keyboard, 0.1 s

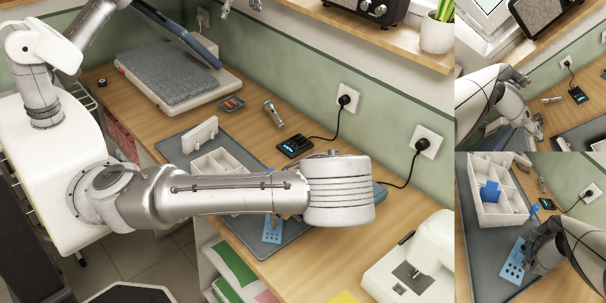R 132 878 699, 0 100 0, 20 0 98, 28, tips 15 29 134, 26 72 136, 6 72 136, -11 43 71. L 38 435 1098, 0 100 0, -78 0 -62, 104, tips 9 10 133, 25 -112 135, 6 -113 135, -11 -113 131. Camera 938, 0 66 75, 100 1 0

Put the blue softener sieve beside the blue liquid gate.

R> x1
